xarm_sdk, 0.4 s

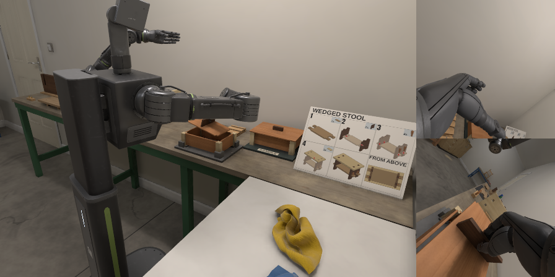R 522 85 164, 20 30 -93, -25 94 25, 4, tips 12 30 105, 17 46 106, 3 47 105, -8 34 55, -18 33 50. L 436 252 564, 38 -92 -9, -92 -39 1, 81, tips 13 10 103, 18 -89 104, 3 -89 105, -11 -90 102, -24 -88 86. Base. Camera -355 -924 617, 60 70 -39, 76 -65 0
right.set_servo_cartesian([522.2, 84.7, 163.5, 165.1, 15.1, -169.3])
right.set_gripper_position(43)
right.move_thumb(12.0, 29.6, 105.2)
right.move_index(16.6, 46.0, 105.9)
right.move_middle(2.9, 46.6, 104.6)
right.move_ring(-8.3, 33.7, 55.5)
right.move_little(-18.0, 32.6, 50.2)
left.set_servo_cartesian([435.9, 251.5, 563.7, 175.1, -85.0, -62.4])
left.set_gripper_position(850)
left.move_thumb(12.7, 10.3, 103.3)
left.move_index(17.8, -89.0, 104.3)
left.move_middle(3.3, -89.5, 105.3)
left.move_ring(-10.6, -90.1, 102.1)
left.move_little(-23.6, -87.9, 85.7)
base.move(0.0, 0.0, 0.0)

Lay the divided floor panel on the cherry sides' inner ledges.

right.set_servo_cartesian([520.9, 84.0, 148.0, 163.5, 13.8, -168.7])
right.set_gripper_position(0)
right.move_thumb(12.8, 39.7, 102.2)
right.move_index(16.5, 39.3, 103.6)
right.move_middle(3.2, 43.8, 103.2)
right.move_little(-18.1, 33.0, 50.1)
left.set_servo_cartesian([435.9, 251.8, 563.6, 173.9, -85.0, -61.2])
base.move(0.2, 0.1, 0.0)
